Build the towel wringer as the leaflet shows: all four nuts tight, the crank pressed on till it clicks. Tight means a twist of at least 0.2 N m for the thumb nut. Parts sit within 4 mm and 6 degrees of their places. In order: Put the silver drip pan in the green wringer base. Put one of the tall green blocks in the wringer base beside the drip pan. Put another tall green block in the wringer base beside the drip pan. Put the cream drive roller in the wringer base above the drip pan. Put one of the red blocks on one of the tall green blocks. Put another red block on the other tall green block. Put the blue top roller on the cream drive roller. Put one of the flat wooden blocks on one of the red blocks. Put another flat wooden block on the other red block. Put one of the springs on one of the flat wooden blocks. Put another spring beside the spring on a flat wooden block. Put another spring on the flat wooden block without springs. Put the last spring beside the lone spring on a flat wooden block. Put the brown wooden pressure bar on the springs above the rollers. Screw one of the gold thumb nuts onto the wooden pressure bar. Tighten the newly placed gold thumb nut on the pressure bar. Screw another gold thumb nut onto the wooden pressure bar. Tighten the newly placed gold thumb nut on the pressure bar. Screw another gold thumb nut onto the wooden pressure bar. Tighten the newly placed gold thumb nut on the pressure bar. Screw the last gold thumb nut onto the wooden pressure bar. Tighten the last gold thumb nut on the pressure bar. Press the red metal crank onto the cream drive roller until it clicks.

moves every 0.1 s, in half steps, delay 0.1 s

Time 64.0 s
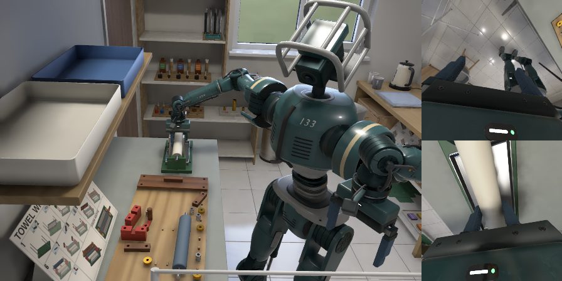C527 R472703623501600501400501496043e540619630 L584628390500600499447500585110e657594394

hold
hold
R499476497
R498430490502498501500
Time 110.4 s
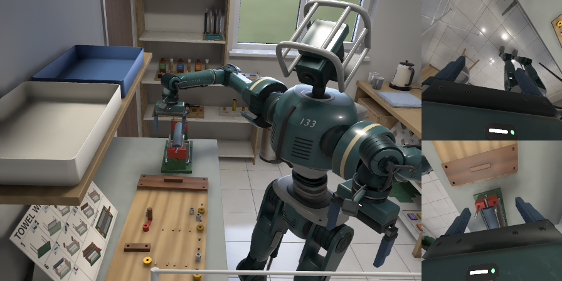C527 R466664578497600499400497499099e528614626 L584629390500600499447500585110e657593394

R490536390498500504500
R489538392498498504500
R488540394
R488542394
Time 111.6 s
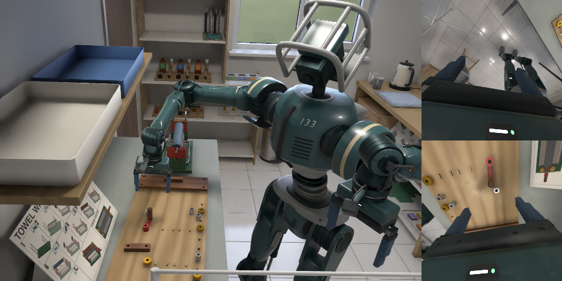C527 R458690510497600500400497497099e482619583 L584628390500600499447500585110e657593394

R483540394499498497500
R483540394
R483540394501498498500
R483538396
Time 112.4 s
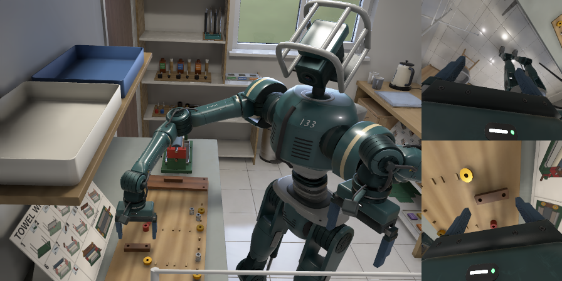C527 R452706468501600501400501495099e480630536 L584629390500600499447500585110e657593394

hold
hold
hold
hold
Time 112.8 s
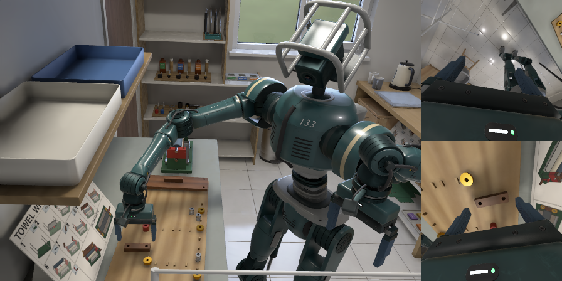C527 R452706468500600501400500495099e481630534 L584628390500600499447500585110e657593394

R499520502
R499540502
R500550500
R500544500
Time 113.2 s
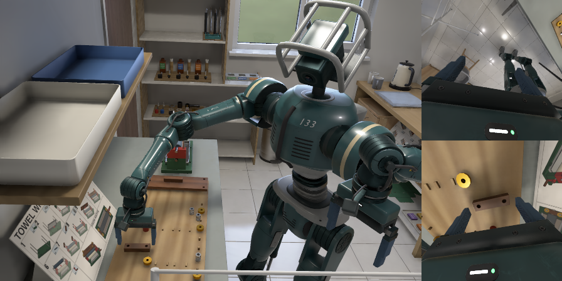C527 R452712468500600501400500495099e482632533 L584628390500600499447500585110e657594394

R500526500
hold
hold
R500500500500500500460
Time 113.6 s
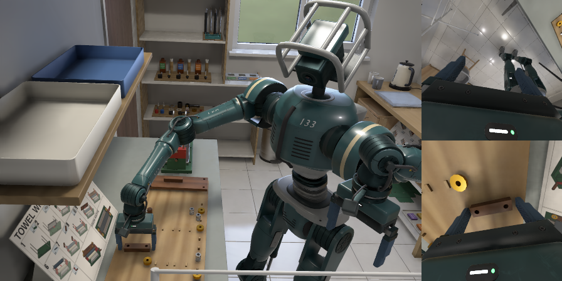C527 R452716468500600501400500495099e483636531 L584628390500600499447500585110e657593394

R500500500500500500460
R500500500500500500460
R500500500500500500460
R500500500500500500490
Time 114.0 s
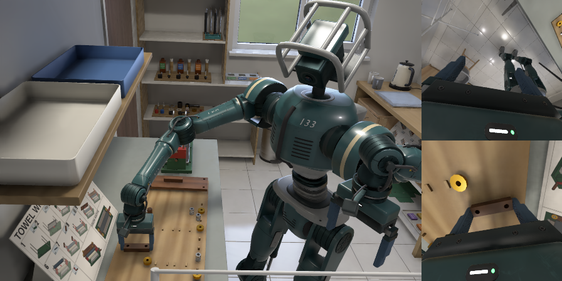C527 R452716468500600501400500495083e483636531 L584628390500600499447500585110e657593394

R500500500500500500490
R500500500500500500490
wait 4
R502454505
R503410517
R508398545
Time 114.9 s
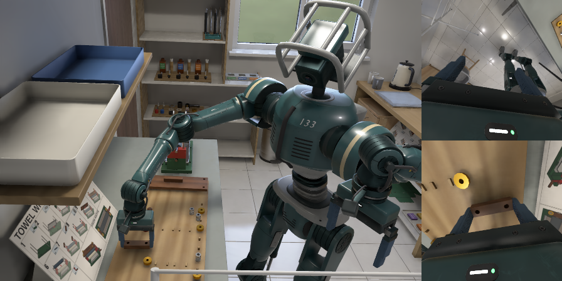C527 R452710469500600501400500495083e482634533 L584629390500600499447500585110e657594394

R516416573
R520434594500500500500
R521448601502500501500
R523456606
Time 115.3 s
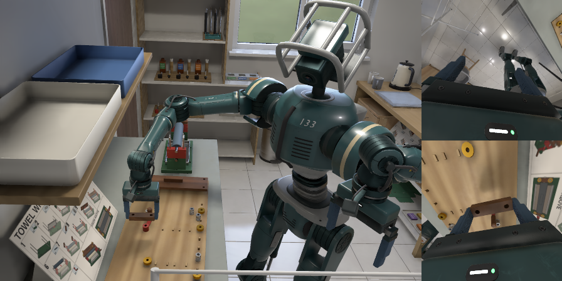C527 R455693485499600500400499495083e477624552 L584629390500600500447500585110e657594394

R522458608502500501500
R521460610
R522462608502500501500
R524464609
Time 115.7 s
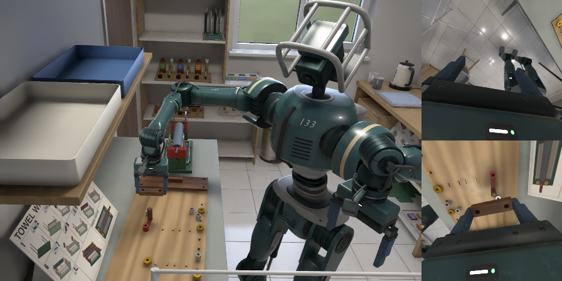C527 R460684507497600501400497495083e480618575 L584628390500600500447500585110e657594394

R521464610
R520464612
R521464610
R519464609
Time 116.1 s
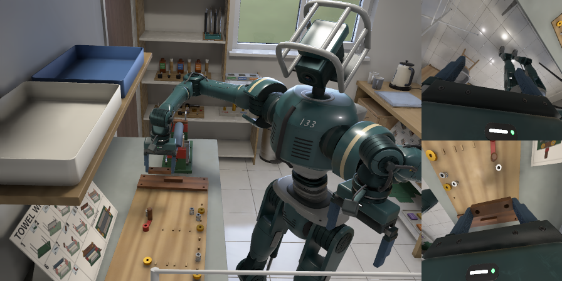C527 R464677530497600501400497495083e490615597 L584629390500600500447500585110e657594394

R518462608
R517462610
R517462610501502498500
R517466610502502496500
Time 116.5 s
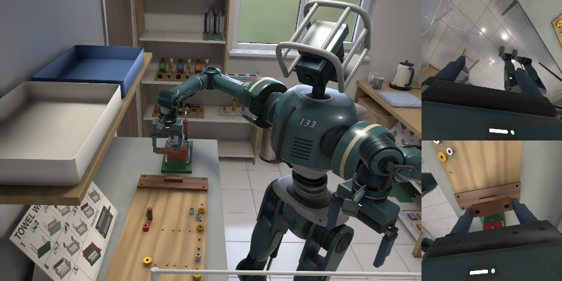C527 R468669553497600501400497495083e506614615 L584629390500600500447500585110e657594394

R517470610e583506545
R514478611502500496500e583514539 Le500500500
R514486611
R513498600499502497500
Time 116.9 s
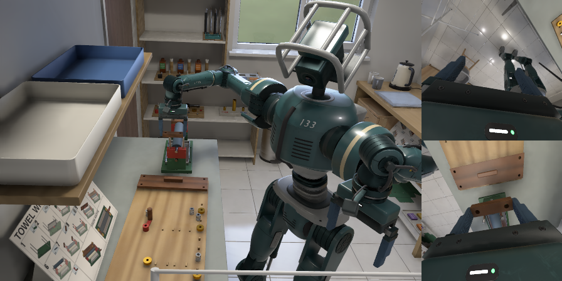C527 R471663576499600501400499496083e525615625 L584628390500600499447500585110e657594394

R510508581
R506506546
R502502516
hold
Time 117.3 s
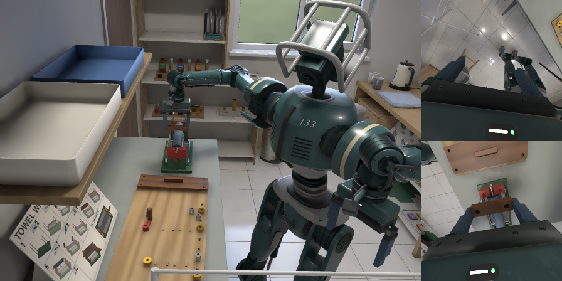C527 R473663590500600500400500497083e537616629 L584628390500600499447500585110e657594394

hold
R500512500
R500522500
R500524500
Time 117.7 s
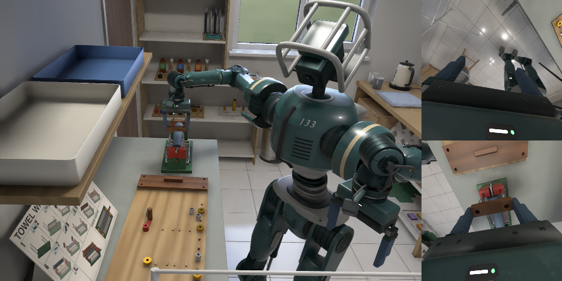C527 R473665591500600501400500497083e537615629 L584628390500600499447500585110e657594394

R500520500
R500518500
R500518500
R500518500
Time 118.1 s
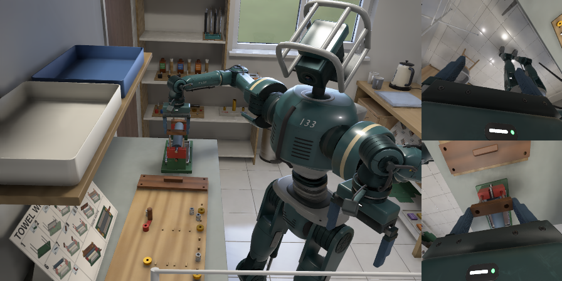C527 R473669590500600501400500497083e537615629 L584628390500600499447500585110e657594394

R500520500e502504501
R500522500e502506501
R500522500e502502501
R500512500e500498500
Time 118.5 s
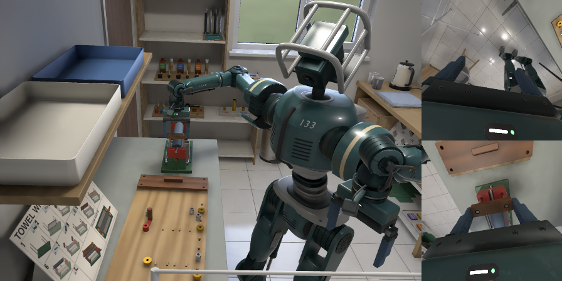C527 R473674590500600501400500497083e537616629 L584629390500600499447500585110e657594394

R500504500e502500501
hold
hold
R500532500
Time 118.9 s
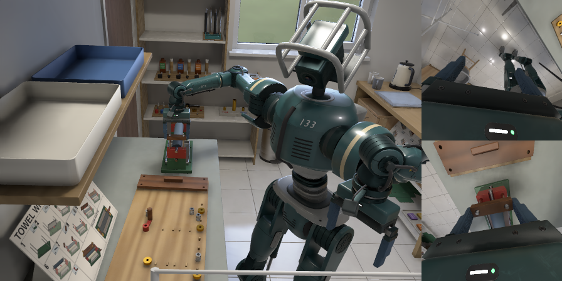C527 R473675591500600501400500497083e537616629 L584629390500600499447500585110e657594394

R500562500
R500556500
R500530500
R500516500
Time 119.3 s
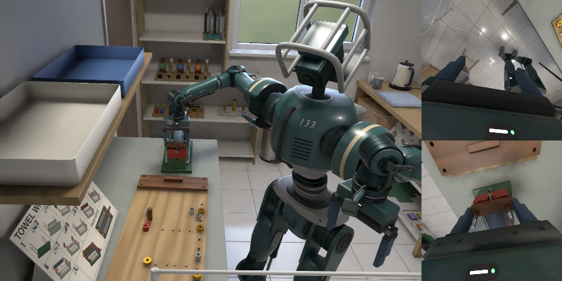C527 R473685591501600501400501496083e535615629 L584628390500600499447500585110e657594394

R500510500500500500513
R500506500
hold
hold
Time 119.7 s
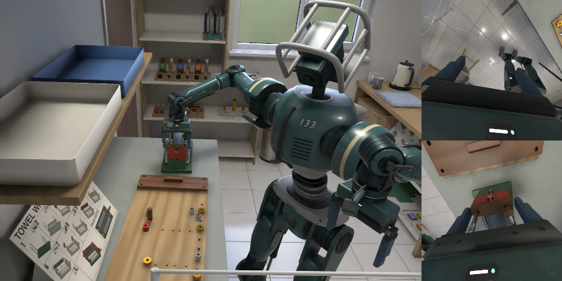C527 R473687591500600501400500496096e535615629 L584628390500600499447500585110e657594394

hold
hold
R500456500e510506502
R500410500e515506505
R502392495500502500500e506508501
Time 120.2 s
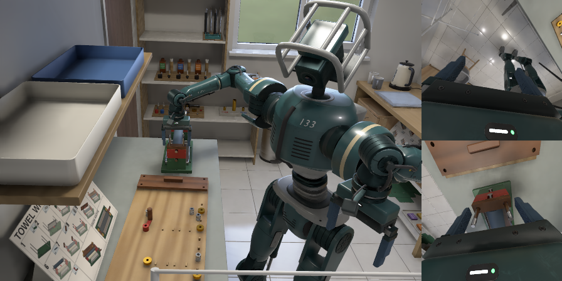C527 R473680590500600501400500496096e536615629 L584628390500600499447500585110e657594394

R505402483500506500460
R513442451500520500460
R523486418501532498460
R528520403501538498460
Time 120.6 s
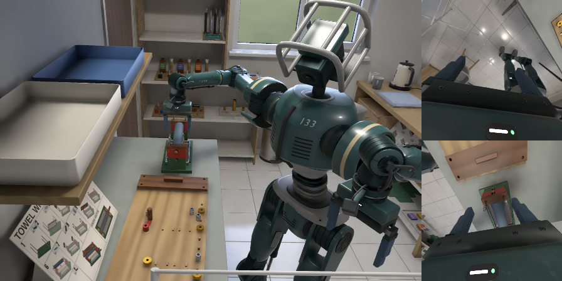C527 R475664584500600501400500506079e535616629 L584629390500600499447500585110e657594394

R526540402498540499460
R526550407498540499466
R526554411500538500500
R526556411500538500500
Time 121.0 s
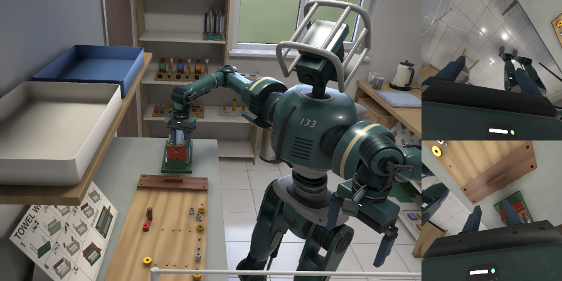C527 R481673563501600501406500534043e525614625 L584628390500600499447500585110e657593394

R525558410497538501500
R524558412497538501500
R526558413498538499500
R526558413500538500500
